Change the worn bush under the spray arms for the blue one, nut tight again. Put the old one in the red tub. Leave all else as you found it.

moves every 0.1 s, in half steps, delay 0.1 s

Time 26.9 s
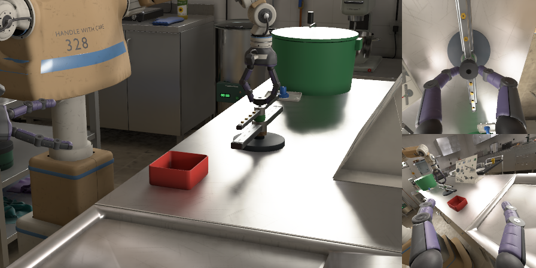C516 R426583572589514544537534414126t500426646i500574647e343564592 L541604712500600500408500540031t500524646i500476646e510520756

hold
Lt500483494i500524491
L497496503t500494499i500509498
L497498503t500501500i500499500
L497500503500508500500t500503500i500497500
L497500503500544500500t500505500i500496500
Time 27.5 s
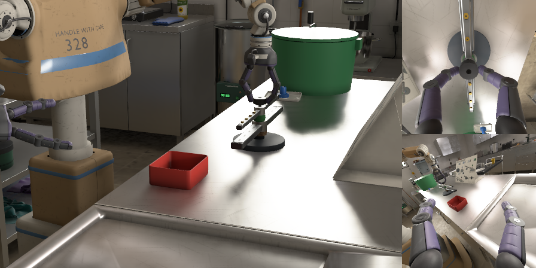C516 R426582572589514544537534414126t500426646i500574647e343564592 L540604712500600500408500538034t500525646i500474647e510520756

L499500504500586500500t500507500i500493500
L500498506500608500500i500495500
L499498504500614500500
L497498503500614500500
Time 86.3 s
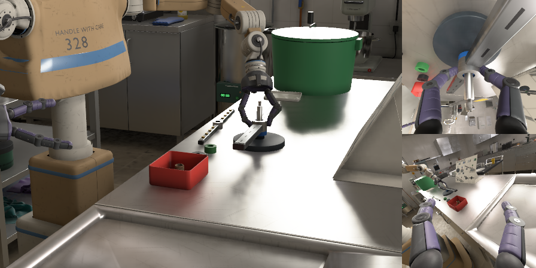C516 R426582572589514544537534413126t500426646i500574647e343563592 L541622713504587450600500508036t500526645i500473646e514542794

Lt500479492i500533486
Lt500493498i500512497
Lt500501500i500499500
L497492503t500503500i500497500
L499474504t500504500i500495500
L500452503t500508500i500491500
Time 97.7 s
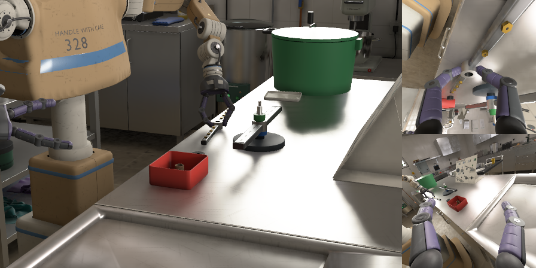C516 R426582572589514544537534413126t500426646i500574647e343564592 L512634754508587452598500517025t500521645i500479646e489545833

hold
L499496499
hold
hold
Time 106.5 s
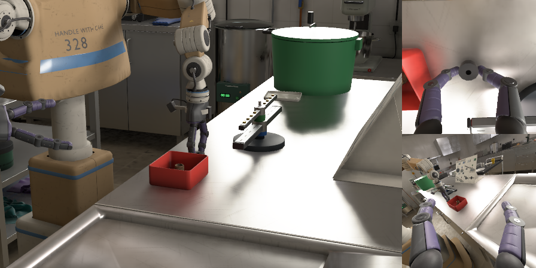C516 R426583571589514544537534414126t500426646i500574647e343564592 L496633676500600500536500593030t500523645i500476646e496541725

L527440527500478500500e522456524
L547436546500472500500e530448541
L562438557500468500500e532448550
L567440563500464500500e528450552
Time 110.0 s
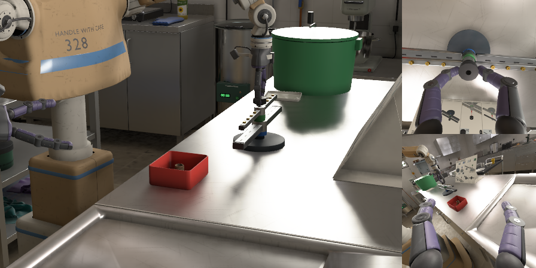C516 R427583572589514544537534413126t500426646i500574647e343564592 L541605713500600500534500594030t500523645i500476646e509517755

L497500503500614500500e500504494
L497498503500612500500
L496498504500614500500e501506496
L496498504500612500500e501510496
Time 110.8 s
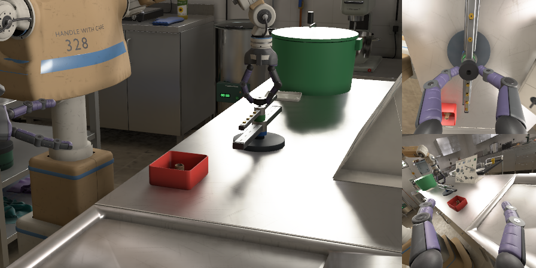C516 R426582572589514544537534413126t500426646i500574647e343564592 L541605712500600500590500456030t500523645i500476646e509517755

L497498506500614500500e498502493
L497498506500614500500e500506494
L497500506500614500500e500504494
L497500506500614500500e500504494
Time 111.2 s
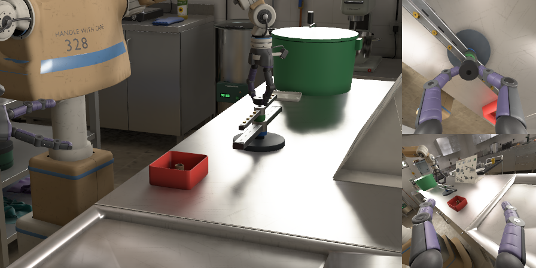C516 R426583572589514544537534413126t500426646i500574647e343564592 L541605712500600500540500408030t500523645i500476646e509517755

L497498506500610500500e500504494
L497498506500614500500
L497498506500612500500e498500493
L499498504500612500500
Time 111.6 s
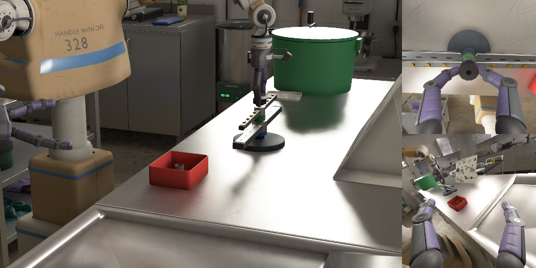C516 R426583572589514544537534414126t500426646i500574647e343564592 L540605712500600500462500407030t500523645i500476646e509517755

L500500506500604500500
L499498504500568500500
hold
hold
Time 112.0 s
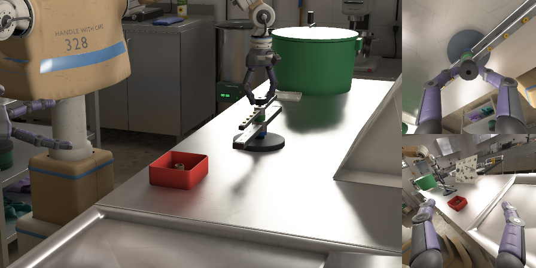C516 R426583572589514544537534414126t500426646i500574647e343564592 L540605712500600500412500452030t500523645i500476646e508515755

hold
Lt500484494i500524491
Lt500494499i500509498
Lt500501500i500499500
Lt500503500i500497500
L499498504t500504500i500495500
Lt500507500i500493500
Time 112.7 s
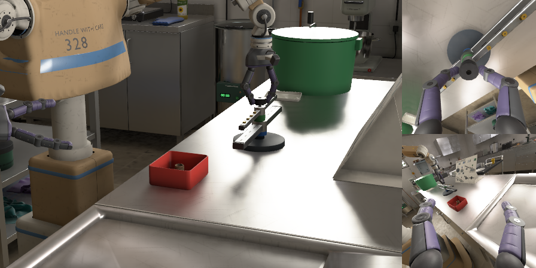C516 R426583572589514544537534414126t500426646i500574647e343564592 L540605712500600500411500454035t500526646i500474646e508515755

Li500495500
hold
hold
L499496504
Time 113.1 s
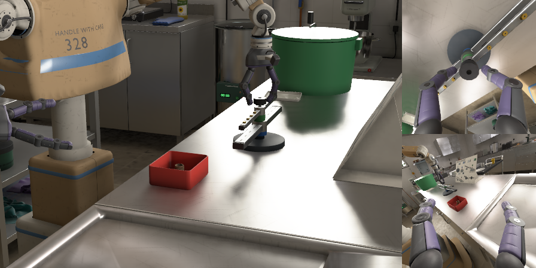C516 R426582572589514544537534414126t500426646i500574647e343564592 L541605712500600500411500454047t500532646i500468646e508515755

L499496504500494500500
L499496504500456500500
L497498503499412499500
L499498504499390499500
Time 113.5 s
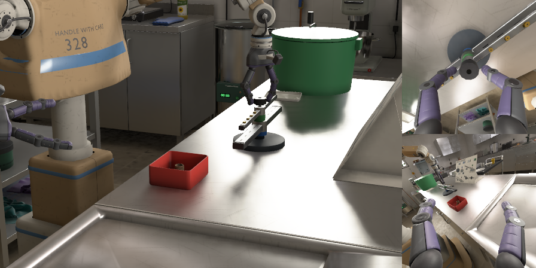C516 R426582572589514544537534413126t500426646i500574647e343564592 L541605712500600500422500437048t500533646i500468646e508515755

L499498504500384500500
L497498503500386500500
L497498503500386500500
L499498504500384500500e500508494
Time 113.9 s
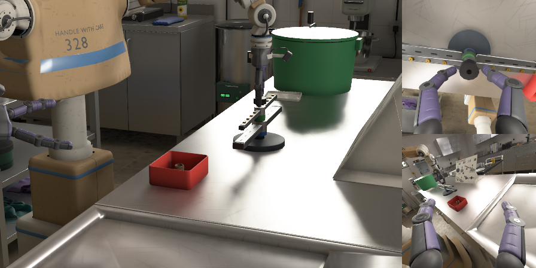C516 R426583572589514544537534414126t500426646i500574647e343564592 L540605712500600500492500400048t500533646i500468646e510519756

L499498504500384500500
L497498503500386500500e497500492
L497498503500384500500
L499498504500386500500e497498492
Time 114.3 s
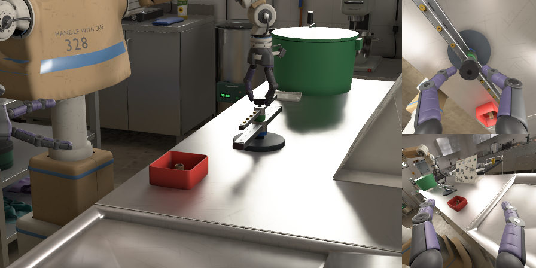C516 R426582572589514544537534413126t500426646i500574647e343564592 L540604712500600500574500433048t500533646i500468646e510521756

L499498504500384500500
L499498504500386500500e497498494
L497498503500382500500e497500494
L497498503500384500500e497498494
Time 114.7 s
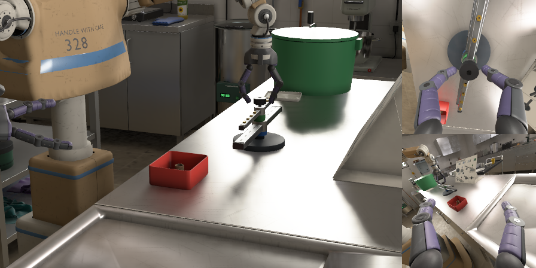C516 R426583572589514544537534414126t500426646i500574647e343564592 L541605713500600500600500498048t500533646i500468646e510521756

L497498503500384500500
L499498504500386500500e498504493
L499498504499384499500e498500493
L499498504499386499500e499498496
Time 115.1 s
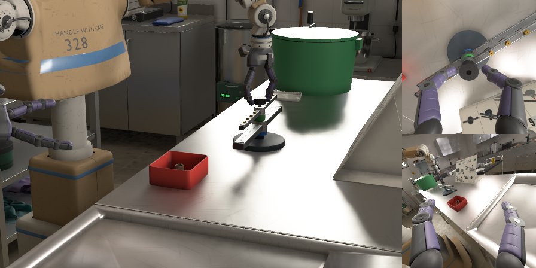C516 R426583572589514544537534413126t500426646i500574647e343564592 L541605712500600501571499571048t500533646i500468646e510521756

L499498504499382501500e499500496
L499498504499386501500e498502493
L499498501500386500500
L497498503500384500500e499502496
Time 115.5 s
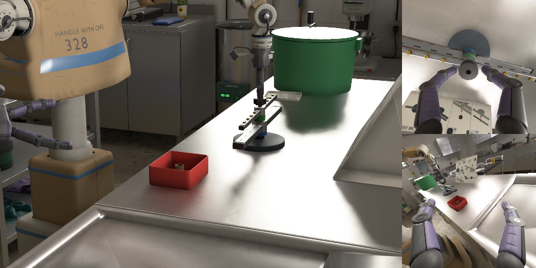C516 R426583572589514544537534413126t500426646i500574647e343564592 L541605712500600500486500599048t500533646i500468646e510521756

L499498504500394500500
L499496504499432499500e499498496
L499498504500470500500
hold
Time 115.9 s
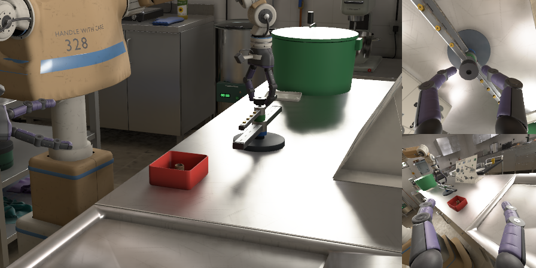C516 R426583572589514544537534413126t500426646i500574647e343564592 L541605712500600500440500580048t500533646i500468646e510521756

hold
Lt500495500i500505500
L497498503
Lt500495500
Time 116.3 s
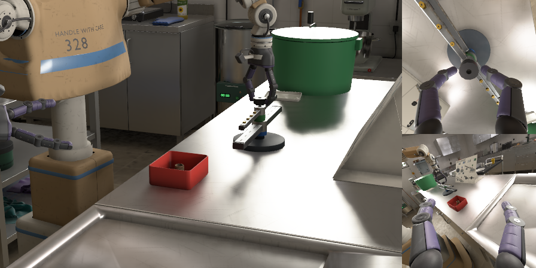C516 R426582572589514544537534414126t500426646i500574647e343564592 L541605712500600500439500579041t500529646i500471646e510520755

Lt500496500i500504500
Lt500496500i500504500
Lt500496500i500504500
Lt500497499i500505499
Lt500489496i500517494
Lt500481493i500528489
Lt500479492i500531487
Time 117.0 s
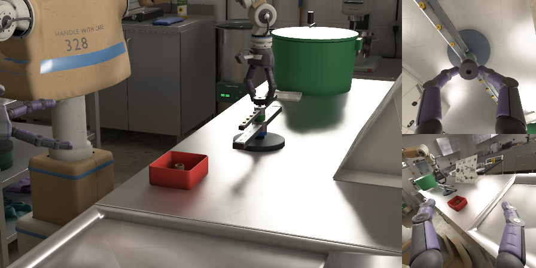C516 R426583572589514544537534414126t500426646i500574647e343564592 L541605712500600500439500579032t500524645i500475646e510520755

Lt500479492
hold
Lt500479492
L497498503
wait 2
L499498504499508499500
L499498504499544499500
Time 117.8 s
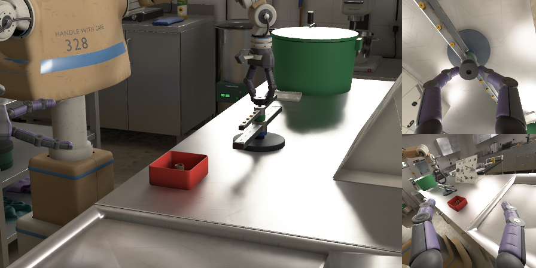C516 R426583572589514544537534414126t500426646i500574647e343564592 L541605712500600500441500580031t500524645i500476646e510520756

L497498503500584500500
L497498503500608500500
L497498503500612500500
L497498503500614500500
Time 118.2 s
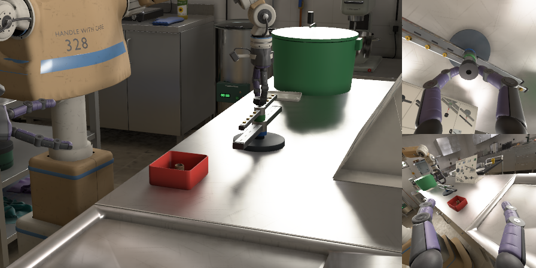C516 R426583572589514544537534414126t500426646i500574647e343564592 L541605712500600500494500600031t500524645i500476646e510519756

L497498503500612500500e497498492
L497498503500612500500e500506494
L499500504500612500500
L497498503500616500500e498502493
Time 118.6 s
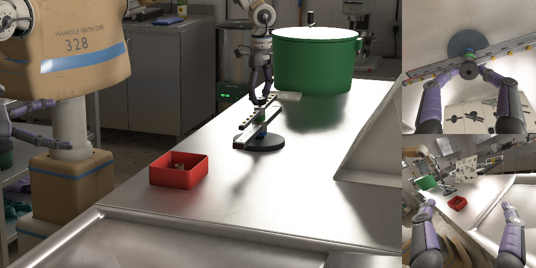C516 R426583572589514544537534413126t500426646i500574647e343564592 L541605712500600500574500567031t500524645i500476646e509517755

L496498504500614500500e500504494
L499500504500612500500e501506496
L499498504500614500500e500504494
L497498506500612500500
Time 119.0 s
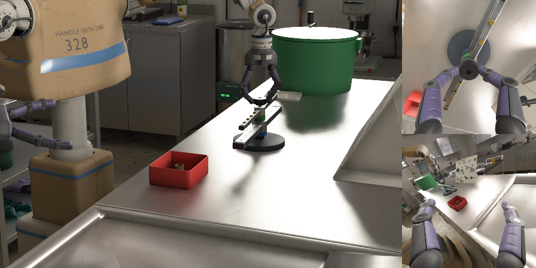C516 R426582572589514544537534414126t500426646i500574647e343564592 L541605712500600500600500494031t500524645i500476646e509517755

L497498506500614500500e500506494
L499498504500612500500
L499500504500612500500e498504493
L497498506500612500500e500504494
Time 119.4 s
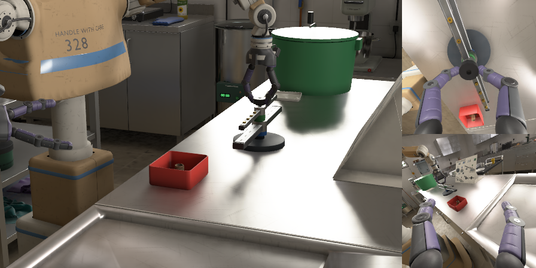C516 R426582572589514544537534413126t500426646i500574647e343564592 L541605712500600500565500424031t500524645i500476646e509517755

L497498506500614500500e501506496
L499500504500614500500
L499498504500614500500e498504493
L499498504500614500500e500508494
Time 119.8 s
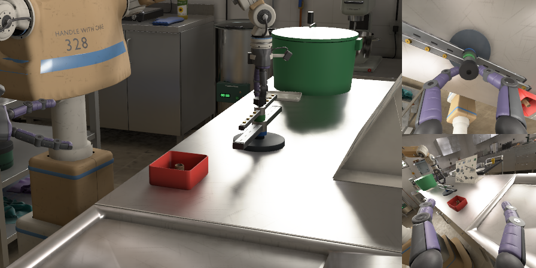C516 R426582572589514544537534413126t500426646i500574647e343564592 L540605712500600500492500400031t500524645i500476646e509517755

L499500504500614500500
L499498504500612500500e498502493
L499498504500604500500
L499500504500568500500
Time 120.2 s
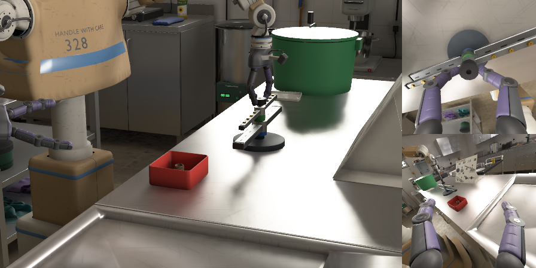C516 R426583572589514544537534414126t500426646i500574647e343564592 L540605712500600500430500429031t500524645i500476646e509517755

L499498504
hold
L499498504500500500500
hold
Lt500484495i500523492
Lt500494498i500508498
